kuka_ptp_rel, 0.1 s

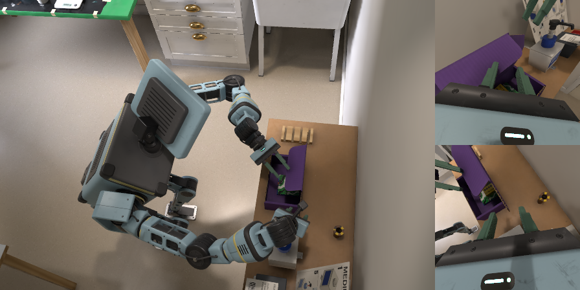R joints 126 18 -40 48 -98 99 -41, 708 -163 224, 21 58 -79, 94 -34 0, 48. L joints 111 31 -62 110 -137 53 19, 635 9 189, 73 -61 -32, -69 -64 -34, 39. Torso joints 265. Base. Camera 703 -642 1615, -20 45 -87, 97 19 -13

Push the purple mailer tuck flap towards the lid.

L: PTP_REL {A1 0.15, A2 0.02, A3 0.24, A4 0.80, A5 -0.02, A6 1.15, A7 0.86}
